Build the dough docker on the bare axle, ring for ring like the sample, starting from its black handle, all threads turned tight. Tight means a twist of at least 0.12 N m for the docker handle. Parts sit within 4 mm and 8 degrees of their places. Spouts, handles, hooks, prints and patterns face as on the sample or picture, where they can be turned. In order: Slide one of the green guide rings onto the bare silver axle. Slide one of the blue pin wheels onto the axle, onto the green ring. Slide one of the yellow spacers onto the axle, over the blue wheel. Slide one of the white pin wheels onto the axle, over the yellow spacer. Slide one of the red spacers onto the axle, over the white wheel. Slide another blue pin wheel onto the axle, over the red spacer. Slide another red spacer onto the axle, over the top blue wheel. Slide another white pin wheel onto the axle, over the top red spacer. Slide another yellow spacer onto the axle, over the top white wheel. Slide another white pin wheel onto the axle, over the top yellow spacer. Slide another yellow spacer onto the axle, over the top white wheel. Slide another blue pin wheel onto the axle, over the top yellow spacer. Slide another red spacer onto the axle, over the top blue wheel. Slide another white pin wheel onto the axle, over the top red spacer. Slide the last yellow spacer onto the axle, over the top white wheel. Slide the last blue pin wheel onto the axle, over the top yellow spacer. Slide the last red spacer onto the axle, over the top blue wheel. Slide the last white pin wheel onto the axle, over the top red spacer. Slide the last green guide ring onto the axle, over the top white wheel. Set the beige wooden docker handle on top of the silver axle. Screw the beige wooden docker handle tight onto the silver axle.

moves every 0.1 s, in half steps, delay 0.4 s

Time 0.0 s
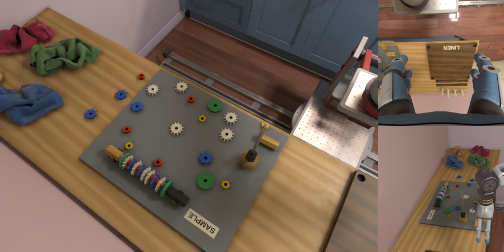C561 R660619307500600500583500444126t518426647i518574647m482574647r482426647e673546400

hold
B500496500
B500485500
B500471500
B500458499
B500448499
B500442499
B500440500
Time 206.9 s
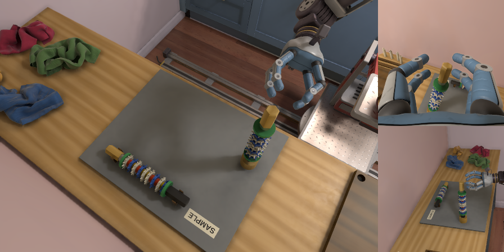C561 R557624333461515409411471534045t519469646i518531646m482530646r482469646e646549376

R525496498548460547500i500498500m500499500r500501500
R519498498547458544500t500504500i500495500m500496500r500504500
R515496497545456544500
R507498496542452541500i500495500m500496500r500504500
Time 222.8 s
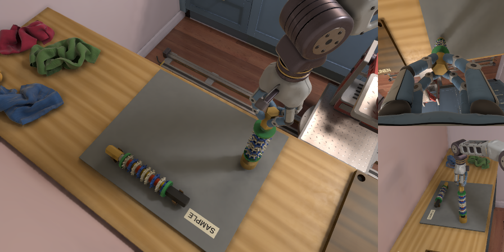C561 R547633325500600500434500575008t520488646i518512646m482507645r482493645e636554354

R500498500500604502500i501480490m501486493r501508497
R500498500500604502500i501480490m501486493r501508497
R500498500498598500500i501480490m501486493r501508497
R500498500498582500500i501481490m501486493r501508497
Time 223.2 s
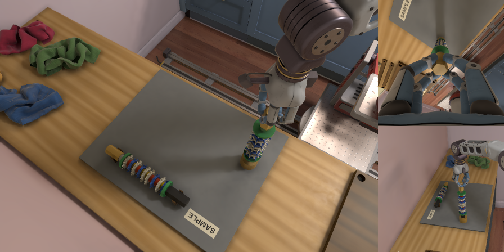C561 R547633325500600500505500600008t519487646i518512646m482507645r482493645e636554354

R500498500500558500500i501481490m501486493r502508497
R500498500500528500500i501481490m502486493r502508497
Ri501481490m502486493r502508496
Rt498515493i502481490m502486493r502508496
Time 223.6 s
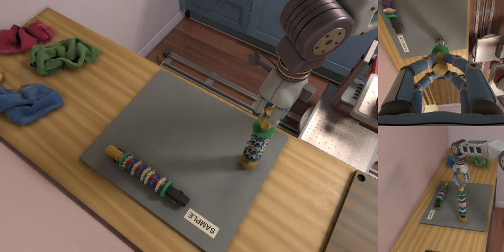C561 R546633325500600500578500563008t519487646i518511646m482507645r482493645e636554354

Ri502481491m502486494r502508497
Rt499509496i501488495m501492496r501505498
R500498500500496500500t500502499i500498499m500499499r500501500
R500498500500492500500t500499500i500501500m500501500r500499500
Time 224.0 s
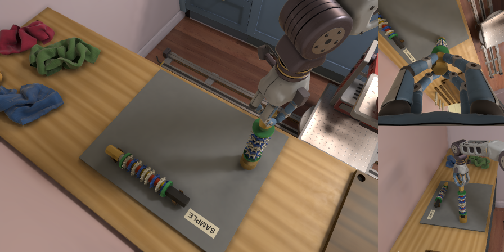C561 R546633325500600500588501547007t519487646i518511646m482507645r482493645e636554354

hold
Rt500499500m500501500r500499500
Rt500499500i500500499r500499500
R500500500500490500500t499496500i500503500m500504500r500496500
R500500500500466500500t499491500i500509500m500512500r500488501
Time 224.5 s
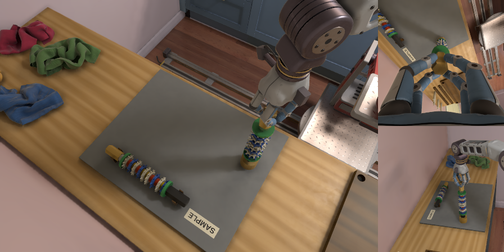C561 R546633325500600500587501550012t520486646i518514646m482509646r482491645e636554354

R500500500502438500500t499490500i500510500r500485501
R500500500502412500500t499495500i500506500m500509501
R500500500500396500500t499500500r500495501
R500500500500392498500
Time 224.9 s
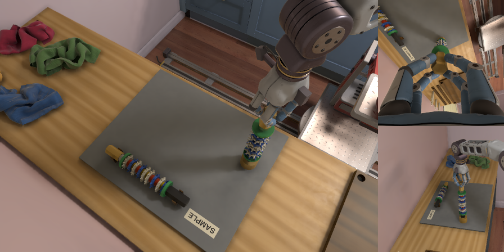C561 R546633325500600500583501555016t519483647i518515646m482511646r482489645e636554354

R500500500500392500500t500502500m500501500r500501500
R500500500500392500500
R502500500500392500500r500501500
R500502500502390500500
